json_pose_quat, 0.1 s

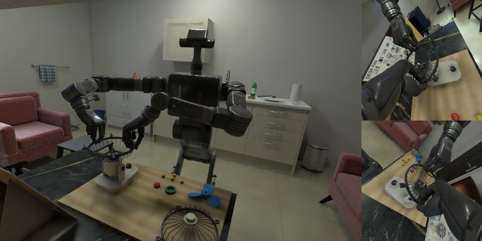R 474 -309 941, 7 1 -100, 10 99 2, 1, tips 14 37 124, 23 53 125, 7 53 124, -10 43 56, -22 42 51. L 458 -139 941, 7 1 -100, -29 96 -1, 0, tips 15 -37 124, 23 -52 126, 6 -52 124, -10 -42 56, -22 -41 51. Base. Camera 1086 239 1267, -92 -27 -28, -30 95 6
{"right": {"position": [0.474, -0.309, 0.941], "rotation": [0.034, 0.052, 0.998, 0.006], "gripper": 0.001, "thumb": [0.014, 0.037, 0.124], "index": [0.023, 0.053, 0.125], "middle": [0.007, 0.053, 0.124], "ring": [-0.010, 0.043, 0.056], "little": [-0.022, 0.042, 0.051]}, "left": {"position": [0.458, -0.139, 0.941], "rotation": [0.035, -0.144, 0.989, -0.002], "gripper": 0.000, "thumb": [0.015, -0.037, 0.124], "index": [0.023, -0.052, 0.126], "middle": [0.006, -0.052, 0.124], "ring": [-0.010, -0.042, 0.056], "little": [-0.022, -0.041, 0.051]}, "base": [0.000, 0.000, 0.000]}

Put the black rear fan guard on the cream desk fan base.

{"right": {"position": [0.474, -0.308, 0.931], "rotation": [0.041, 0.052, 0.998, 0.009], "gripper": 0.000, "thumb": [0.016, 0.053, 0.118], "index": [0.022, 0.048, 0.123], "middle": [0.006, 0.048, 0.122], "ring": [-0.011, 0.043, 0.055]}, "left": {"position": [0.459, -0.139, 0.933], "rotation": [0.044, -0.144, 0.989, 0.000], "thumb": [0.017, -0.053, 0.119], "index": [0.022, -0.044, 0.123], "middle": [0.006, -0.049, 0.123], "ring": [-0.011, -0.042, 0.056], "little": [-0.021, -0.041, 0.052]}}
